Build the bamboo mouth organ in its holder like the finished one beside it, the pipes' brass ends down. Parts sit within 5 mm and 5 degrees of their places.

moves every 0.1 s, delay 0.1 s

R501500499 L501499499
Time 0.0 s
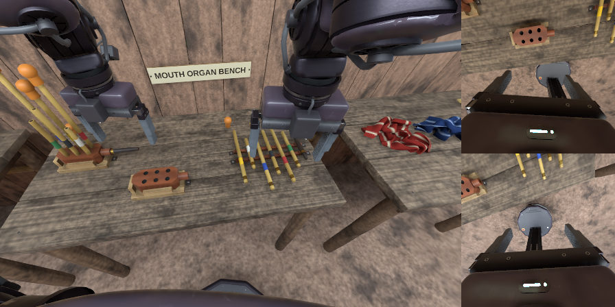C549 R527568308500600500600500491110e579482245 L443574325500600500600500492110e399497263

R501497499 L501497499
R501491499e499492501 L501491499e501492502
R501484498e499483502 L501484498e501483502
R501478498e499479502 L501478498e501478501
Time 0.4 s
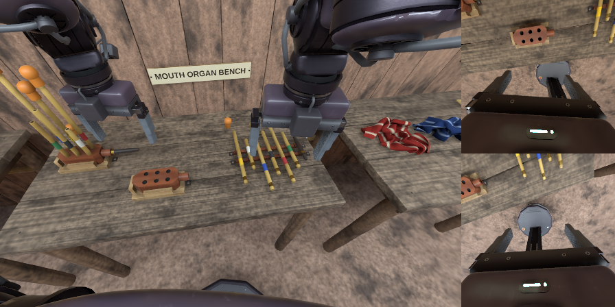C549 R527568308500600500600500491110e578483245 L443574325500600500600500492110e400498263

R501474498e499479500 L501473498e503477500
R501476499e498479500 L501475499e502478501
R501478499e498479501 L501478499e501479502
R500479499e499479502 L500479499e501479502
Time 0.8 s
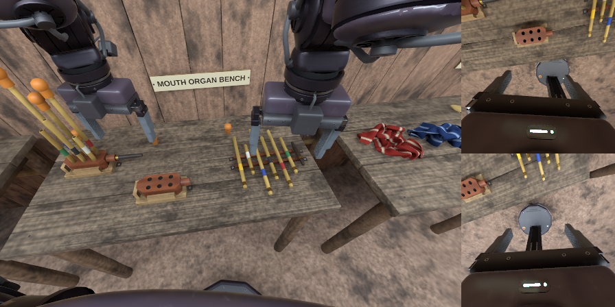C549 R527567308500600500600500491110e578482244 L443573325500600500600500492110e400498263

R500479499e499479502 L500478499e501479502
R501480498e499480502 L501480498e501479502
R501480498e499480502 L501480498e501480502
R501481498e499480503 L501481499e501480503
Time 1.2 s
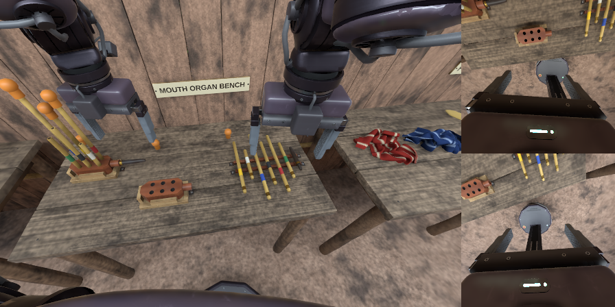C549 R527567308500600500600500491110e578482244 L443573325500600500600500492110e400498262

R501486499e500481505 L501486499e500482504
R501494499e500489505 L501493499e500490503
L501498499
hold
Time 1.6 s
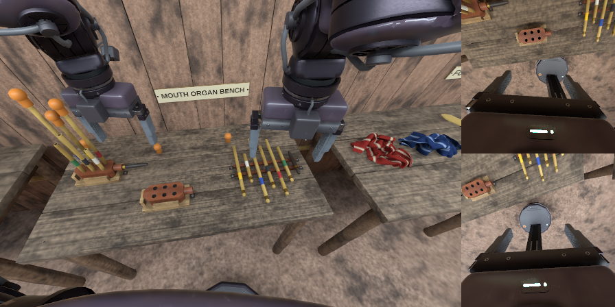C549 R527569308500600500600500491110e579482245 L443575325500600500600500492110e399497263

hold
hold
hold
B504500502
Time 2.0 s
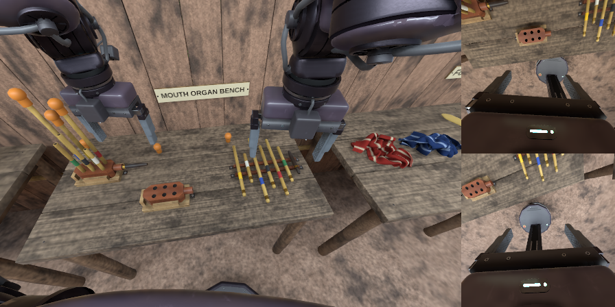C549 R527568308500600500600500491110e579482245 L443575325500600500600500492110e399497263

B512500507
B521500513
B530501517
B537501521
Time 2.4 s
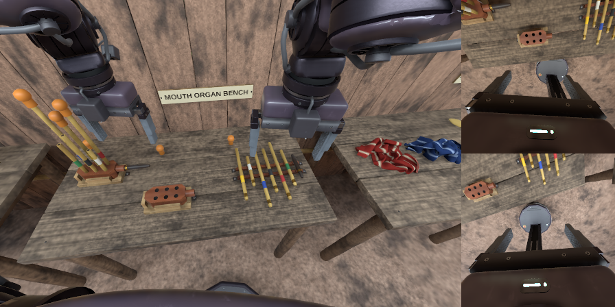C548 R527568309500600500600500491110e578482245 L443574326500600500600500492110e400497264

B543501524
B546501527
B548502528
B548502528
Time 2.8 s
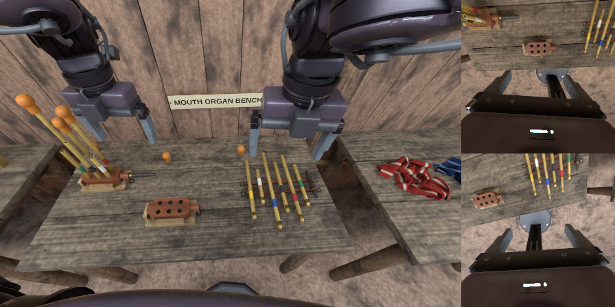C549 R527568308500600500600500491110e578482242 L443575326500600500600500492110e400497262

B546501527
B543501525
B538501522
B531501518
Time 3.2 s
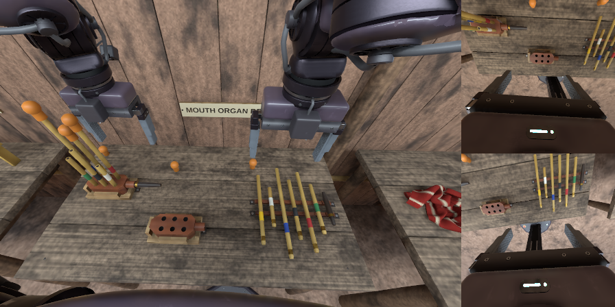C549 R527568307500600500600500491110e579481242 L443575325500600500600500492110e399497261

B524500514
B516500509
hold
hold
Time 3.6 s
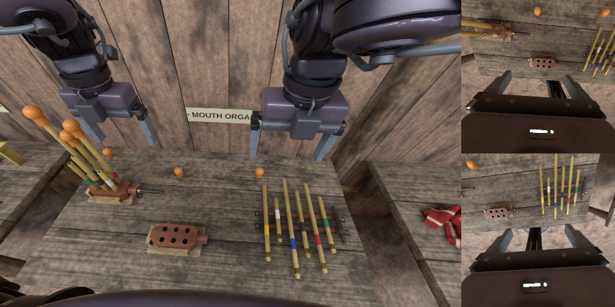C549 R527568307500600500600500491110e579481243 L443575324500600500600500492110e399497261

hold
L501499498
hold
hold
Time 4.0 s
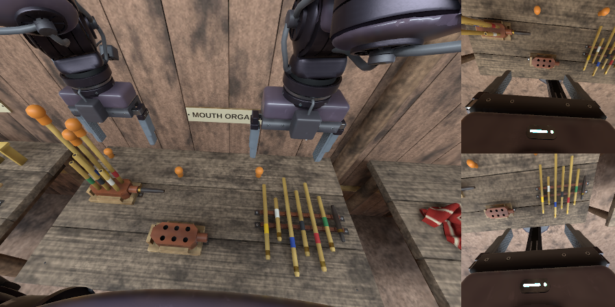C549 R527568308500600500600500491110e579482246 L443574325500600500600500492110e399497264

hold
hold
hold
R501499497 L499503498502501499460
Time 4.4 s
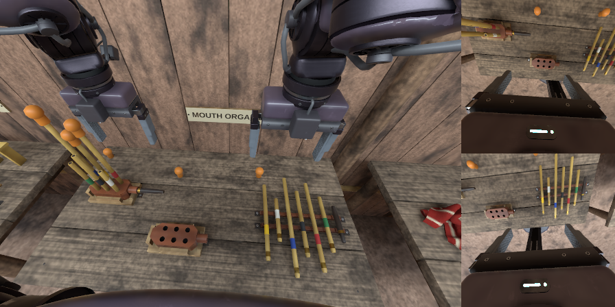C549 R527568308500600500600500491110e579481245 L443575325500600500600500492110e399497262

L496509502504503498460
L492518506508506496460
L489525508511508494500
L487529509513509493460
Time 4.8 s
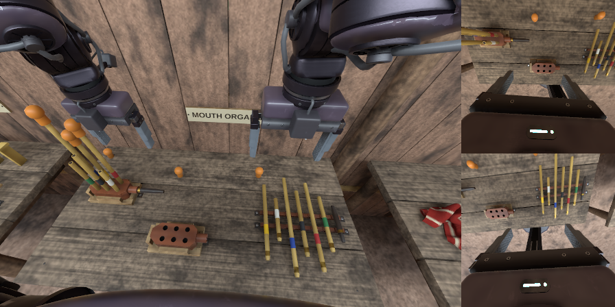C549 R527568308500600500600500491110e578482245 L440581328505600508599496485095e394501261

L487529509514510493472
L491529508515510493500
L495529508514509494500
L501530509514509494500
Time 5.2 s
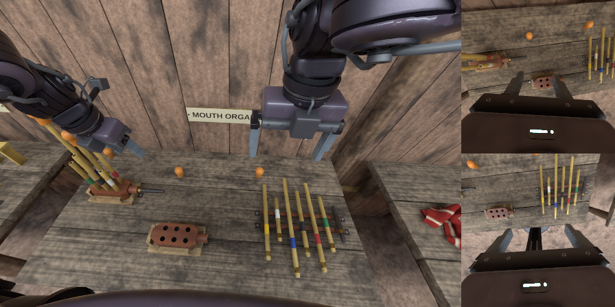C549 R527568308500600500600500491110e579482245 L436594332519594527595490469060e379520255

L507530510514509494500
Re498500502 L516531509513509495500e490581497
L522531508513509495500e499581496
L529530508513508496500e505562496
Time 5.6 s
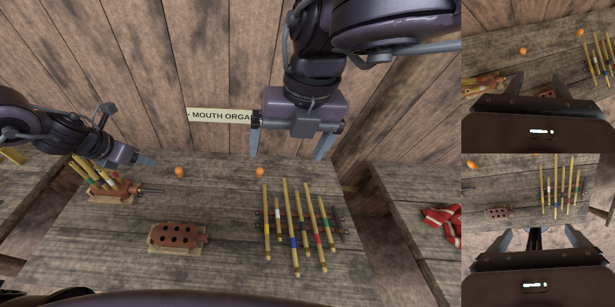C549 R527568308500600500600500491110e579482245 L440608337532585542588490453060e371551251

L532532507513506496500e507541494
L540529509513507496500e509536499
L542530509512507496500
L544529511511506497500
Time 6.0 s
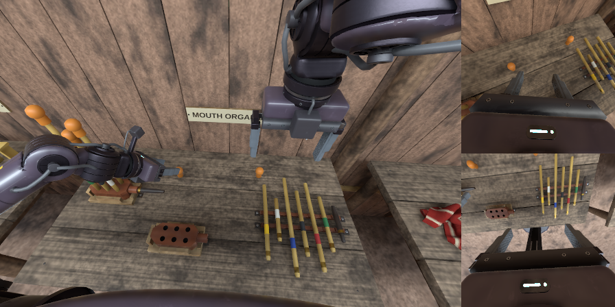C549 R527568308500600500600500491110e579482245 L455622341542574553582494443060e374574250

L544529512508505497500
L544527513507505497500
L544526513506505498500
L545526513504504499500
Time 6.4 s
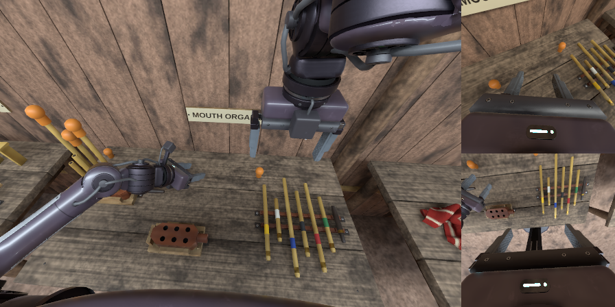C549 R527568308500600500600500491110e579482245 L474635347550565557577498436060e384594252

L546525514503503499500
L546524515502503499500
L545524516
L544524516501502500500
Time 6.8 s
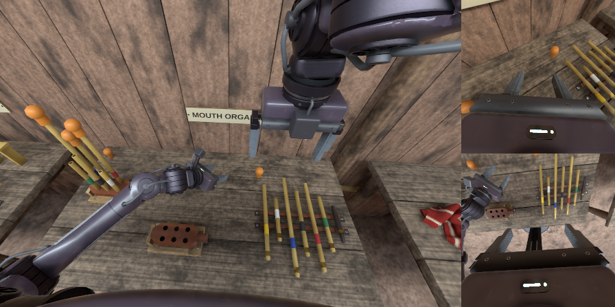C549 R527568308500600500600500491110e579482245 L493646353553563557573499432060e399609259

L544525516501503500500
L544525516501503500500
L544524516501502499500
L542523516501502499500
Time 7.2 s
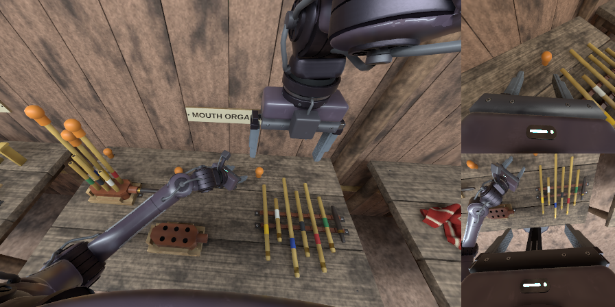C549 R527568308500600500600500491110e578482245 L513658360555562555571500429060e416616267

L538521515501502500500
L527515511
L516509507
L506504503
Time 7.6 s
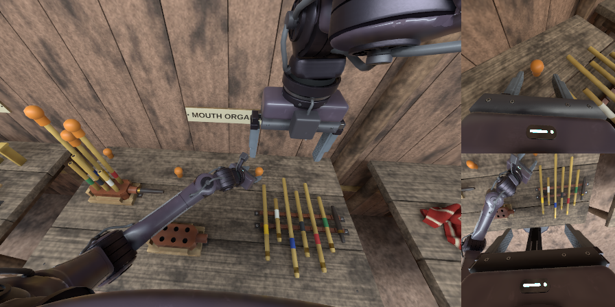C549 R527568308500600500600500491110e578482245 L528666365557562554569500428060e431618274

L501500501
hold
hold
L499499500500501500500
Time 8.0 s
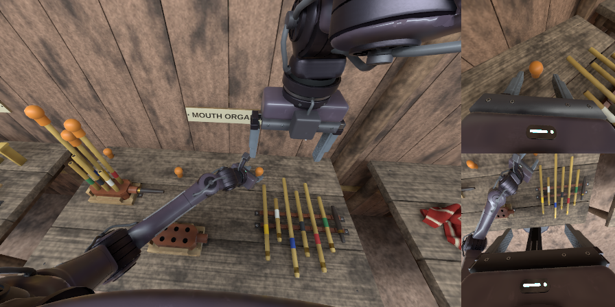C549 R527568308500600500600500491110e578482245 L529667366557562554569500428060e433618275

hold
L500501501
L503504504
L507508509
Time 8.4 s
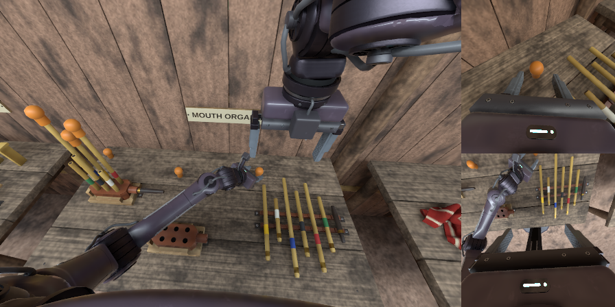C549 R527568308500600500600500491110e578482245 L529668367557562554568500427060e433618275

L510513513500500499500
L512515514
L512514512
L510510509
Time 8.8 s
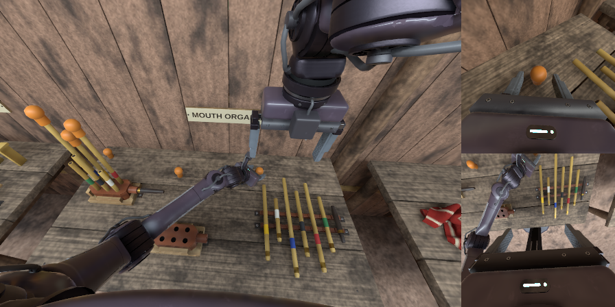C549 R527568308500600500600500491110e578482245 L534674373558561554568500427060e441616279

L507506505
L503502502
L500500500
hold
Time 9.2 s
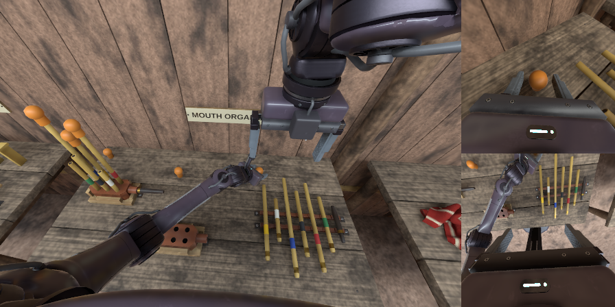C549 R527568308500600500600500491110e578482245 L537676375558561554568500427060e446614282

hold
L500499499501500500460
L500499499501500500460
L500499499500500500460
L499499499
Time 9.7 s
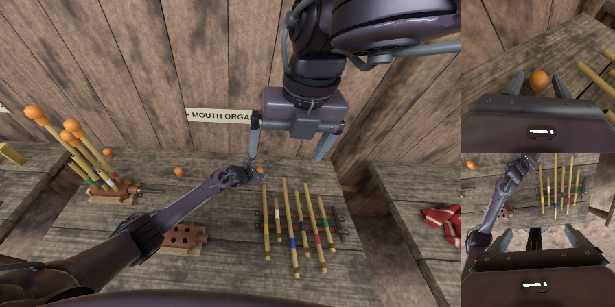C549 R527568308500600500600500491110e578482245 L537676375558561554568500427060e447614282

L499499499500500500460
L499499499500500500461
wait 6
L499499498
hold
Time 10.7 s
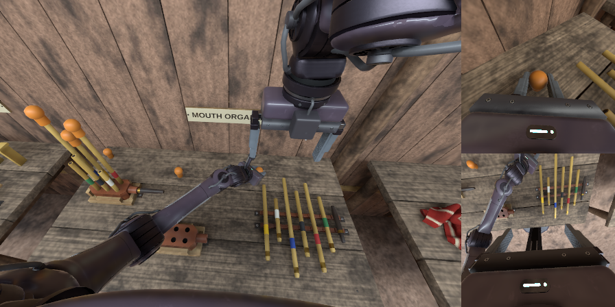C549 R527568308500600500600500491110e578482245 L537676375558561554568500427036e447614282

hold
hold
L500493499
L499486499
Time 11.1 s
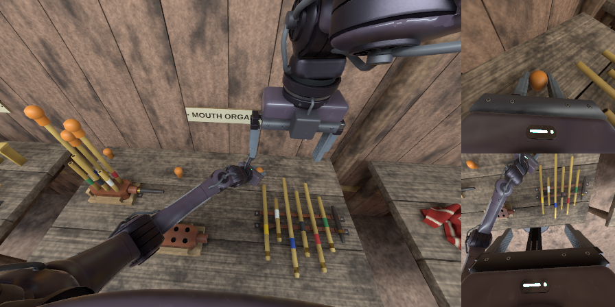C549 R527568308500600500600500491110e578482245 L536676375558561554568500427036e446614282

L496478497
L490473493500501499500e481501499
L480471487500501498500e470503493
L470472481500502497500e463504486
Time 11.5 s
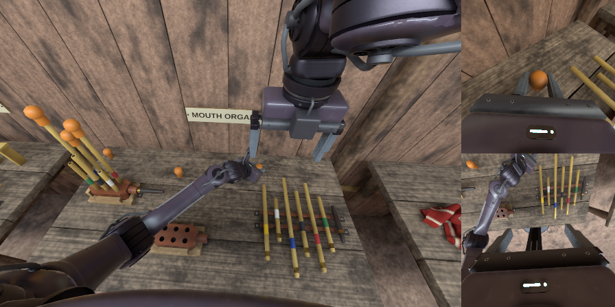C549 R527568308500600500600500491110e578482245 L533666373558561554568499427036e441615281

L465472478500502496500e460502482
L462472477500502496500
L462473476500502497500
L463473476500502497500
